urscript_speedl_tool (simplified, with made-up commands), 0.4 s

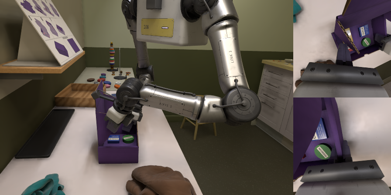R -81 471 899, -34 94 -3, -7 0 100, 9. L -111 354 675, -38 88 28, 43 -10 90, 0. Base. Camera 507, 1 33 94, 100 -4 0

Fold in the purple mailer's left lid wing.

right: speedl(in_tool([0.000, 0.000, 0.000, 0.00, 0.00, 0.00]), a=5)
right: rq_move(233)
left: speedl(in_tool([0.093, 0.029, 0.065, 0.50, 0.34, -0.66]), a=5)
left: rq_move(255)
set_base([0.000, 0.000, 0.000])
